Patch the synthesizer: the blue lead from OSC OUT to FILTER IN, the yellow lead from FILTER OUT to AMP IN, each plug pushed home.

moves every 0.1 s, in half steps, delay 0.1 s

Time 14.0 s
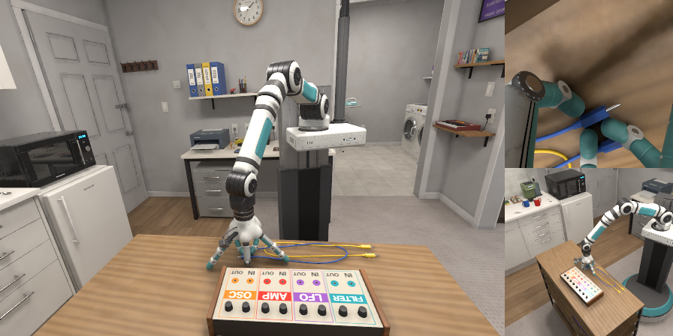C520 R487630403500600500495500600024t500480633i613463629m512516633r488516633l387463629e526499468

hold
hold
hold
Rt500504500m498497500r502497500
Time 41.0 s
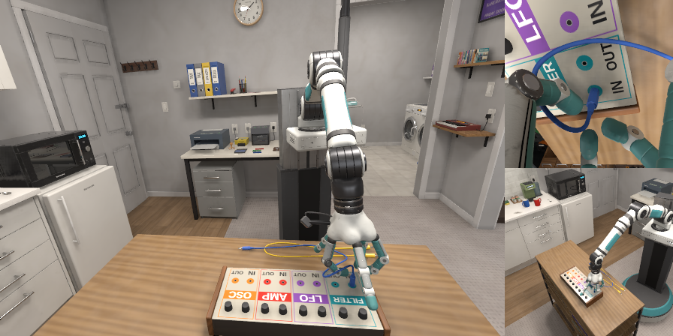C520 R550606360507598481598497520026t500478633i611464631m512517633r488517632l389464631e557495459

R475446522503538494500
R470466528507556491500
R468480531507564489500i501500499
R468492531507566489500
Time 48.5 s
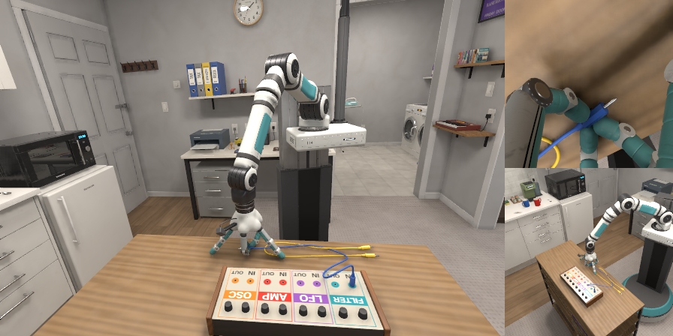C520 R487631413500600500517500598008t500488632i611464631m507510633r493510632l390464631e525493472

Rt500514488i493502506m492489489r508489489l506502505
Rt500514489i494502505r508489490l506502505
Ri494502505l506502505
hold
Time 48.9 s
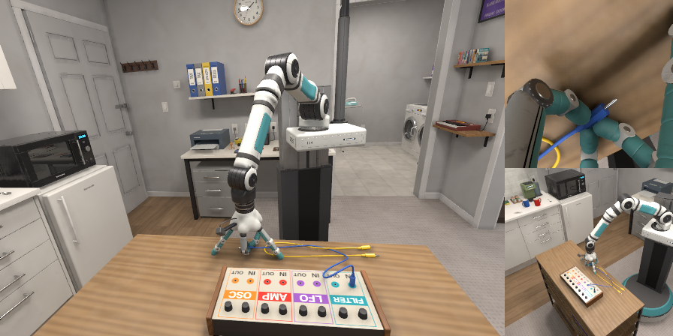C520 R487630413500600500517500598007t500489631i606466636m507510632r493510632l394465635e525493472

R500496502
R500492502
R503484504
R503474504
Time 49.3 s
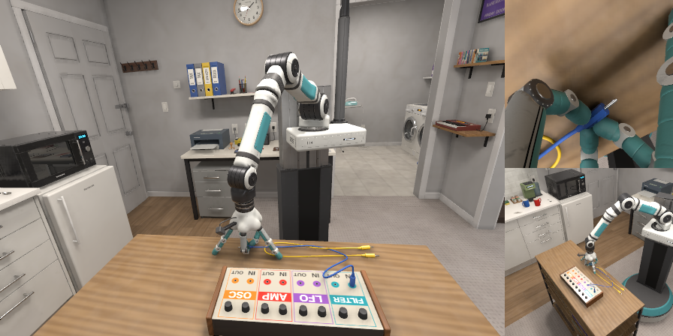C520 R487629413500600500517500598007t500489631i602467638m507510632r493510632l398467638e525492472

R500462502
R500456500
R500456502
R502462502
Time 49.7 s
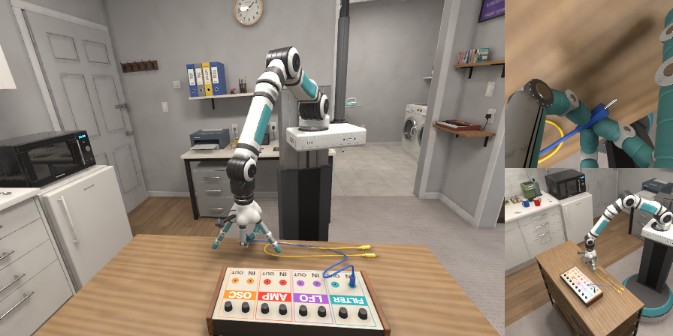C520 R487622413500600500517500598007t500489631i601467639m507510632r493510632l399467639e526488474

R502478502
hold
R500498502i499500501r508488489l501501501
hold
hold
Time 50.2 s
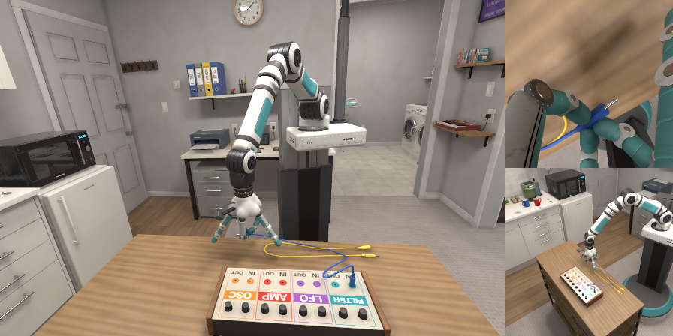C520 R487617413500600500517500598007t500489631i601467640m507510632r493510632l399467639e528485476

hold
hold
R500500502
hold
hold
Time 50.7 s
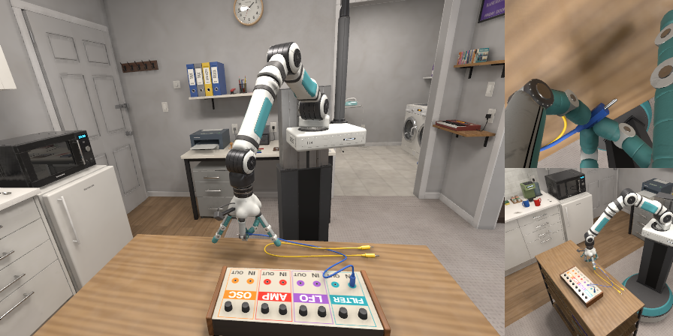C520 R487618413500600500517500598007t500489631i598468641m507510632r493510632l400468640e527485476

hold
Ri505498496r497505499l495498496
hold
Rm492488489r496506501
Ri505499496m494486489r493509507l495498496
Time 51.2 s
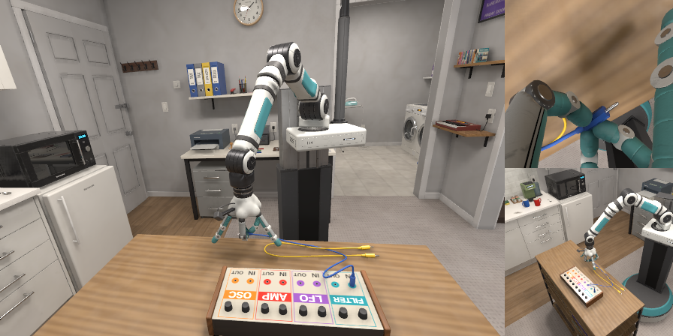C520 R487618413500600500517500598010t500491631i599467640m504512632r490515631l398467639e527485476

Rt500511490m495485489r493509506
Rr493510506l495498496
Ri505498496r492510505l495498496
Rr492510504l495498496
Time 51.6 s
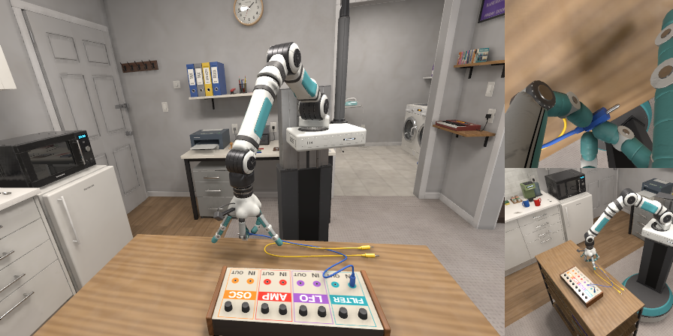C520 R487618413500600500517500598018t500491631i600468640m504512632r483524638l394465635e527485476

Rm496484489r492511504l495499496
Ri505498496r492511503l495499496
Rr492511502l496499496
Ri505499496r492512502l496498495
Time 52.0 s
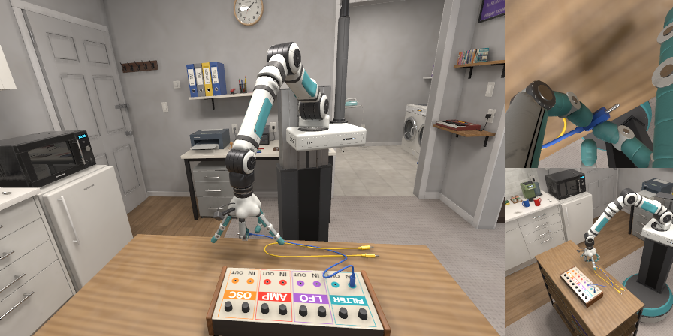C520 R487618413500600500517500598029t500491631i601467639m505512632r473537643l389464631e527485476

hold
Ri505499496r495506502l499500499
Rr495506501l502501501
Ri505498496r491512499
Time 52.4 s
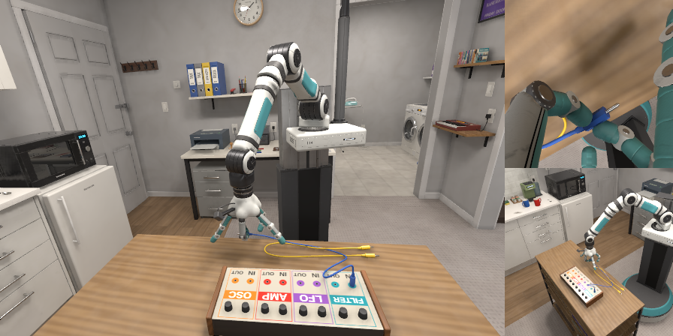C520 R487618413500600500517500598037t500491631i603467638m505512632r466548646l386463627e527485476

Ri505498496r491512499
Ri505498496r491512498
Ri505498496r491512497
Ri505499496r491512497
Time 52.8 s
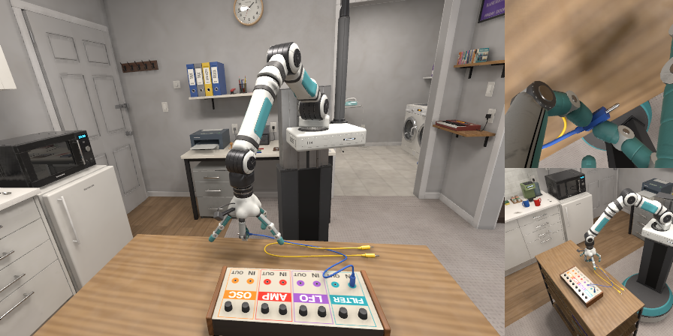C520 R487618413500600500517500598049t500491631i608465634m505512632r456561644l390464630e527485476

Ri505499496r492512496
Ri505499496r492512495
Ri504498495r493510496
hold
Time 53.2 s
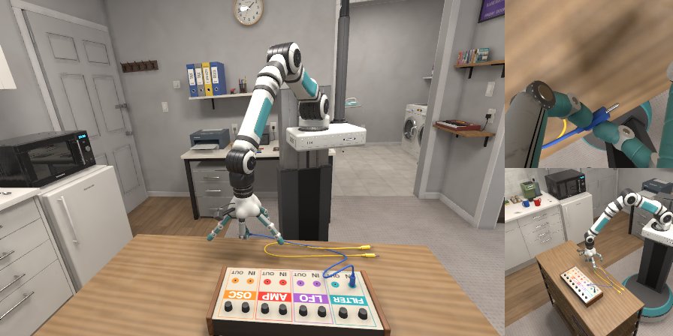C520 R487618413500600500517500598061t500492631i613464629m505512633r444577639l390464630e527485476

hold
hold
R505478491500494500500i498501502r496505497
R508460481500486500500
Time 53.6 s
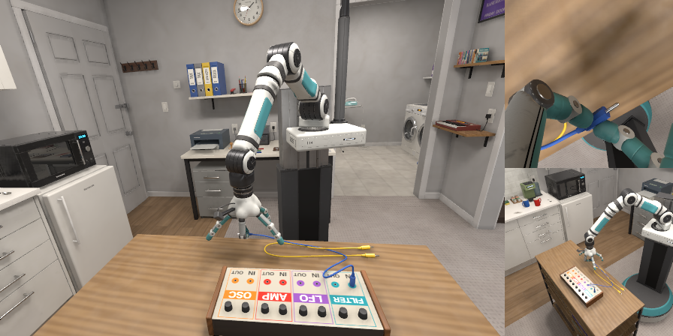C520 R487616413500600500515500599064t500492630i613463628m505512633r441581638l390464630e528484476

R507464479498466500500r496505498
R504478485496446501500r497504499
R502484488496438503500r497504498
R504486487496436503500r497504497
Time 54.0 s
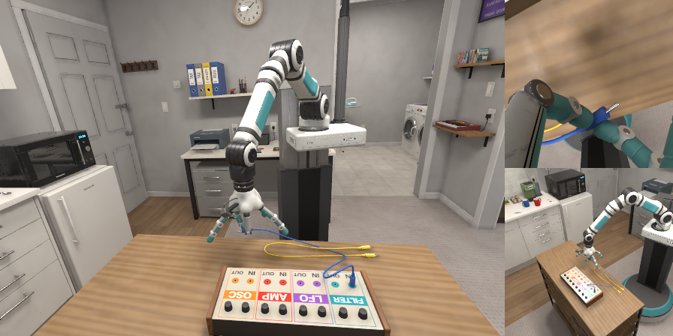C520 R488611409500600498486502599069t500493630i612464629m505513633r437587635l390464630e529483476

R504486487496434503500
R505488489496432503500
R505490489498434502500
R505490489499436504500
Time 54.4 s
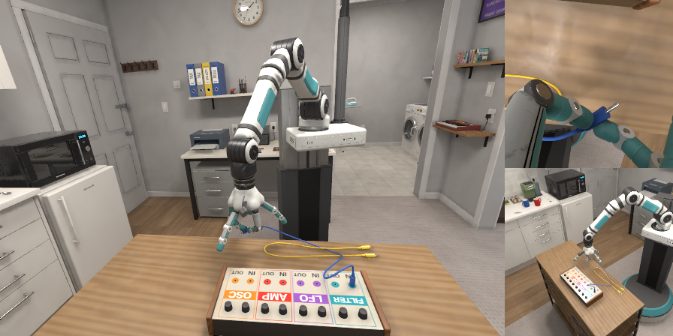C520 R489608405499600496434503575071t500493630i612464629m505513633r435589633l390464630e531482476

R503492490497436504500
R503494492497434504500
R505494489497436504500
R505492489497436504500
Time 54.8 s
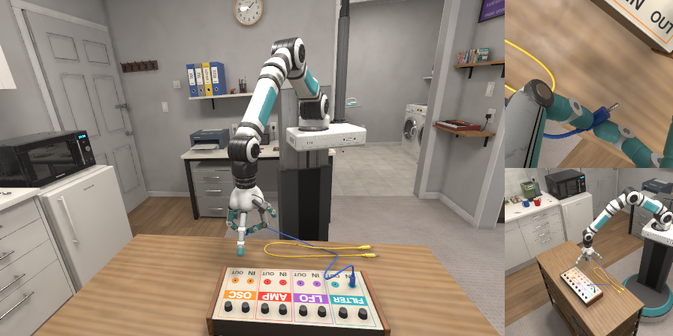C520 R489607403499600493408501540071t500493630i612464629m505513633r435589633l390464630e531481476

R503494490497436506500
R503496490497436506500
R505496489499438506500
R505496489499440506500
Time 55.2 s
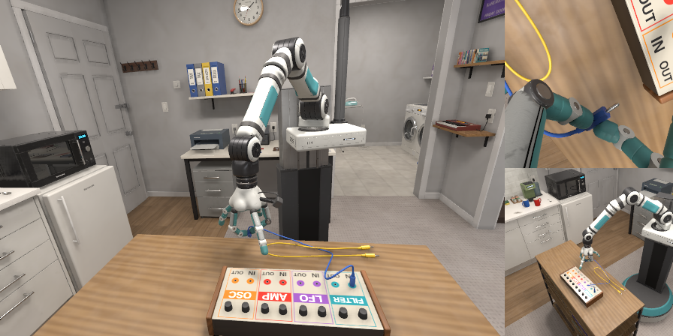C520 R490607400498600490400498492071t500493630i612464629m505513633r435589633l390464630e532481476

R505496489497438506500
R505496489497434508500
R505496489497434508500
R505498489497434508500
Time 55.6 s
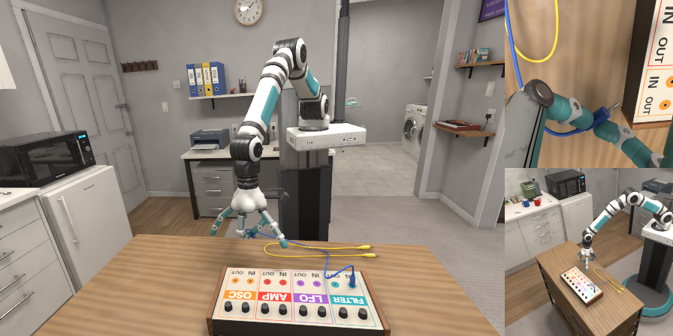C520 R491606396498599487420491441071t500493630i612464629m505513633r435589633l390464630e532482475

R503498490497434510500
R503498490499436510500
R503498490499438510500
R505498489497440510500
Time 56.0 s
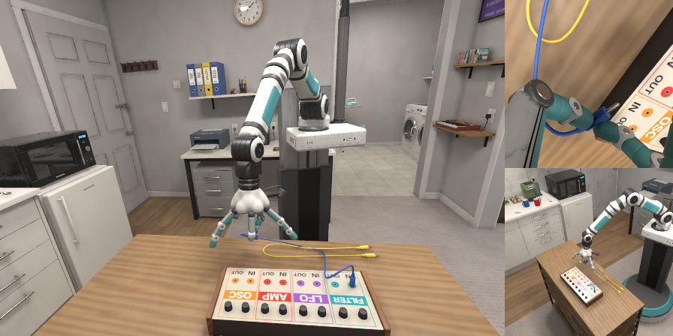C520 R492606394498599486454486412071t500493630i612464629m505513633r435589633l390464630e533482474

R505498489497438510500
R503498490497434510500
R503500490497436510500
R504500487498438512500
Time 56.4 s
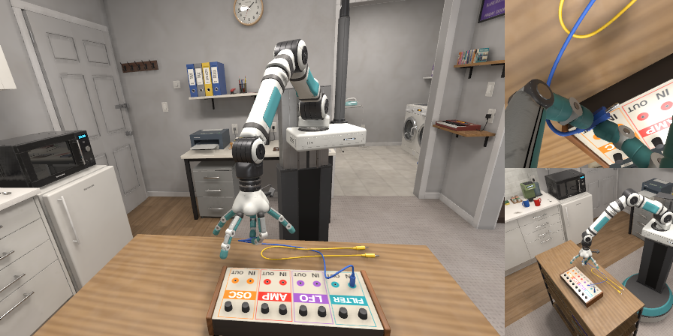C520 R492606391498598482502483402071t500493630i612464629m505513633r435589633l390464630e533483474

R504500487498436512500
R504500487500436514500
R505502489500436514500
R506502487498438512500
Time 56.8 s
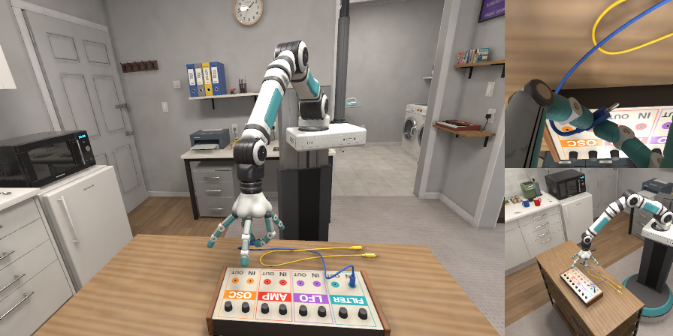C520 R493607388497598480550484415071t500493630i612464629m505513633r435589633l390464630e533484472

R504504485498438512500
R504504485498436514500
R504506485498436516500
R504510485498442514500
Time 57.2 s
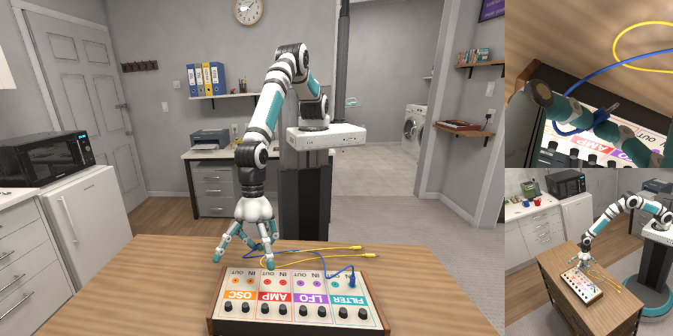C520 R494608384497597478585491449071t500493630i612464629m505513633r435589633l390464630e533486471

R506518483499460510500
R506522483499482504500
R505516491498494502500
hold
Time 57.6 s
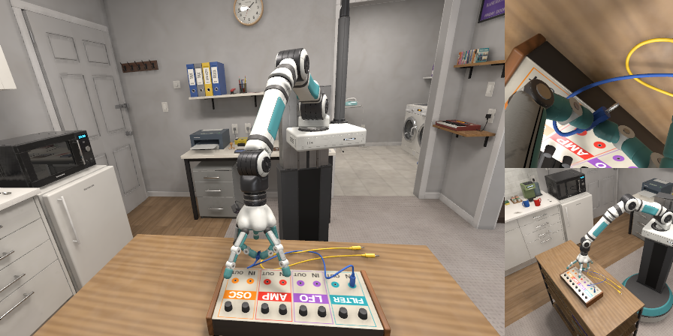C520 R495613380497597476596496472071t500493630i612464629m505513633r435589633l390464630e533491468

hold
R500496502
R500500502500500498500r497504498
R498510500501502494500
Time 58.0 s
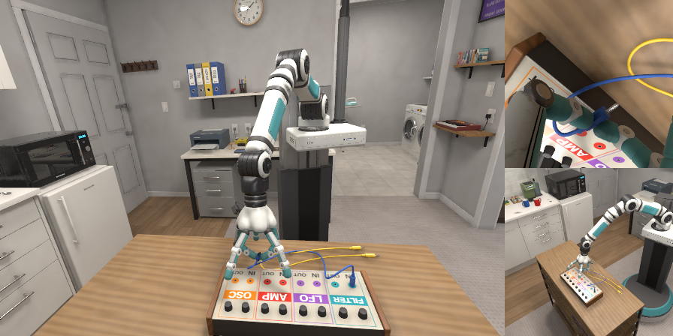C520 R495613380497597476596496472071t500493630i612464629m505513633r435589633l390464630e533491468

R498520500501504492500r497504497
R498526502499502494500
R500526502499502496500
R500524502
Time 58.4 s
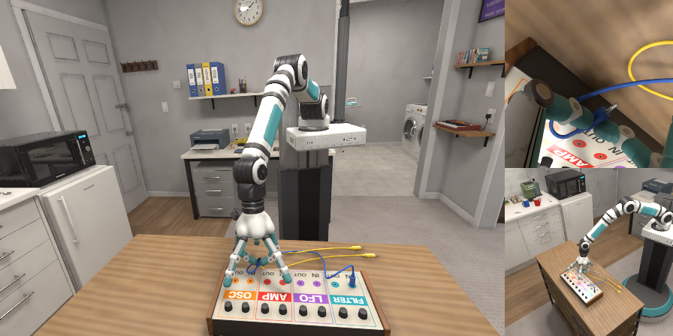C520 R494618380501597476595492470075t500493630i612464629m505513633r431594630l390464630e531495467

R500522502
R500520500
R502518500
R500512498
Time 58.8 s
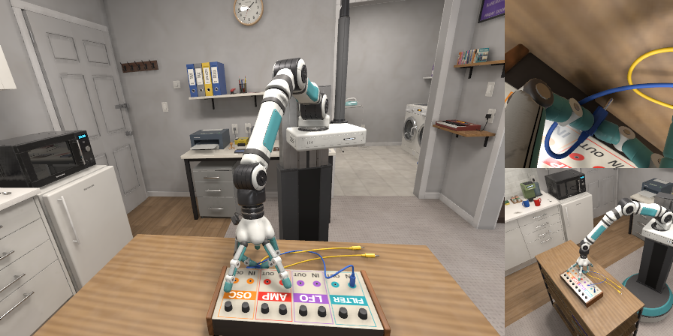C520 R494622380502597476595491470076t500493629i612464629m505514633r431595630l390464630e531498466

R500502498
hold
hold
R501494504
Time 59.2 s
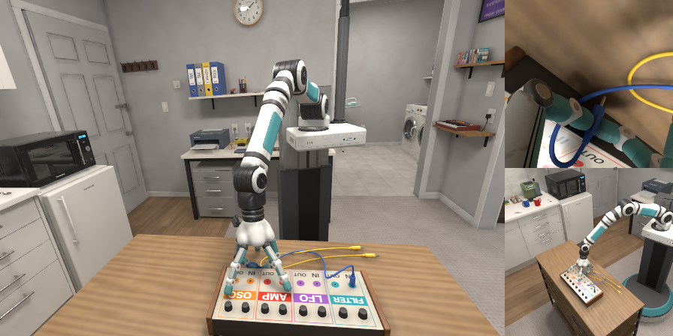C520 R494623380502597476595491470076t500493629i612464629m505514634r431595630l390464630e530499466

R501486506
R501470506
R501454504
R493440495496502501500
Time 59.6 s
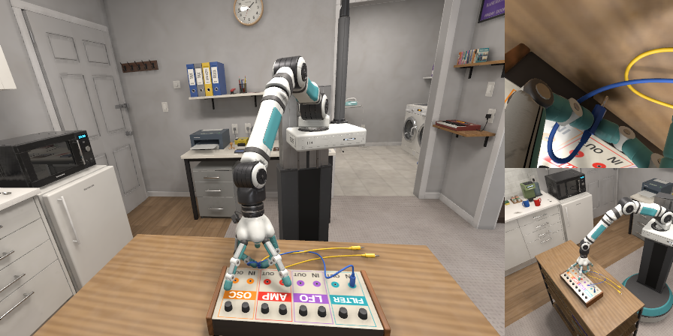C520 R494619380501597476595491470076t500493629i612464629m505514634r431595630l390464630e531496467

R482438484490504501500
R465452468480506503500
R455470454474506503500
R455482452474506503500
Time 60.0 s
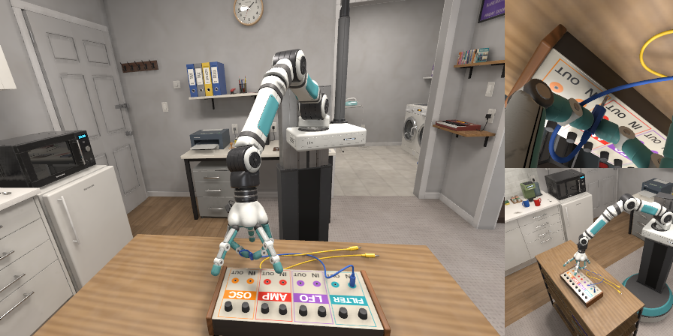C520 R488607373499593464594489467076t500493629i612464629m505514634r431595630l390464630e530492470

R458484457476508505500
R465486464482506504500
R476488473488504502500
R488492487492502501500
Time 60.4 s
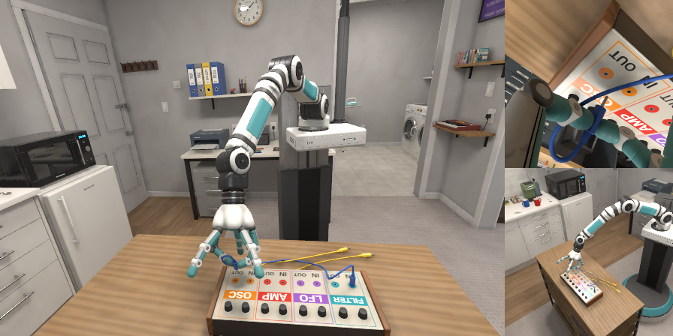C520 R480605364495588453593486465076t500493629i612464629m505514634r431595630l390464630e527495469

hold
R500498502
hold
hold
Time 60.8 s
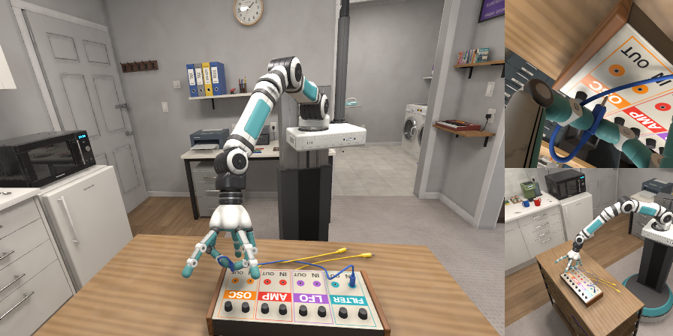C520 R479604363495587450593486465076t500493629i612464629m505514634r431595630l390464630e527496469

R501508508500500502500
R501520510
R501524510502500502500
R501522508
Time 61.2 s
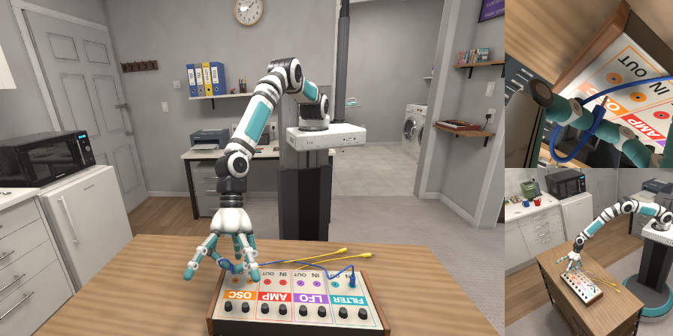C520 R479608364494587451593487465076t500493629i612464629m505514634r431595630l390464630e527497469

R501516504500500502500
R501510504
R501504504
hold
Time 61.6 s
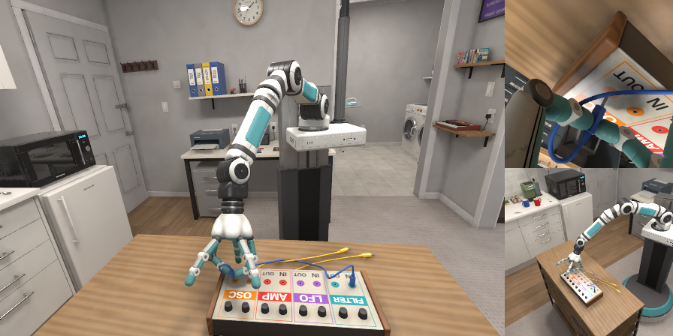C520 R479611365493587452593488465076t500493629i612464629m505514634r431595630l390464630e526499468

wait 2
R502498502
R502500502
R502502502
hold
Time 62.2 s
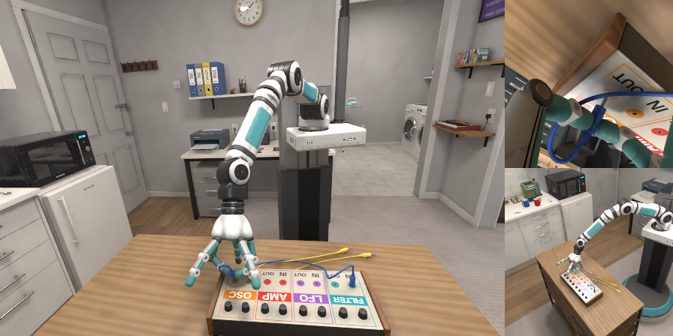C520 R479612365493587452593488465076t500493629i612464629m505514634r431595630l390464630e526500468

R503500504
R503502504
R503502504
R503502504
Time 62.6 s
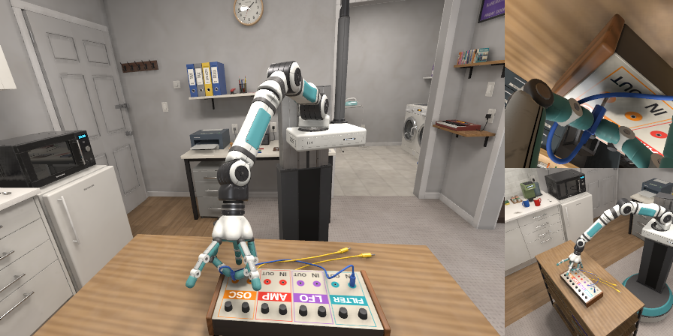C520 R479613365493587452593488465076t500493629i612464629m505514634r431595630l390464630e526500468

hold
hold
R501500506
R503498510
